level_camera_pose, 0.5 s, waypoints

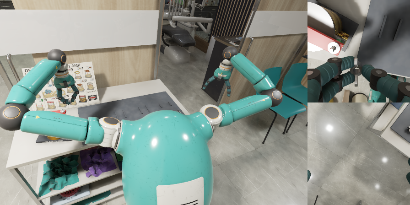R 427 548 869, 0 100 0, -88 0 48, 126, tips 0 -75 146, 12 74 147, -12 74 147. L -396 565 708, 1 100 0, 83 -1 55, 6, tips 0 12 145, 12 -12 147, -12 -11 146. Base. Camera 810, 5 61 79, 100 -8 0
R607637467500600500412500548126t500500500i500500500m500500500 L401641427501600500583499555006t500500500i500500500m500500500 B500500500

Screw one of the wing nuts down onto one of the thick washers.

L390639423500600500582500557000t500488495i500511496m500510496
